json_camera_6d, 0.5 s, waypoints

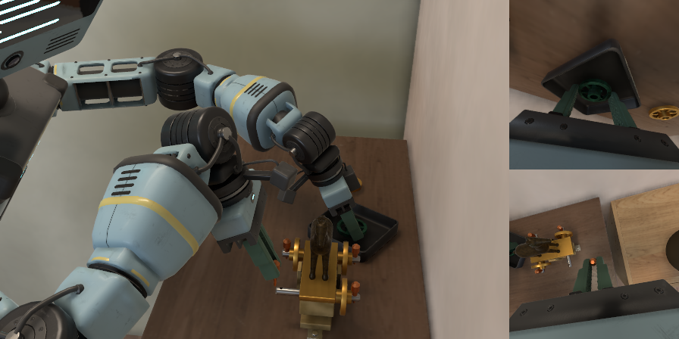R 21 129 892, 42 81 41, -14 51 -85, 11. L 184 102 1252, 43 75 50, -11 -50 86, 56. Base. Camera 761, 0 -86 -51
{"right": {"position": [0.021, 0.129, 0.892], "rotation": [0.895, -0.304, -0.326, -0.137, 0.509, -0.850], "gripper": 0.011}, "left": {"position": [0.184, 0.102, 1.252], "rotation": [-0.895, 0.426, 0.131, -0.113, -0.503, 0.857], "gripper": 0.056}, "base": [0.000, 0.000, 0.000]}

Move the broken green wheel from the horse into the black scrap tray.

{"right": {"position": [0.021, 0.129, 0.892], "rotation": [0.895, -0.304, -0.326, -0.136, 0.509, -0.850], "gripper": 0.006}, "left": {"position": [0.183, 0.104, 1.254], "rotation": [-0.895, 0.426, 0.132, -0.113, -0.503, 0.857], "gripper": 0.067}, "base": [0.000, 0.000, 0.000]}
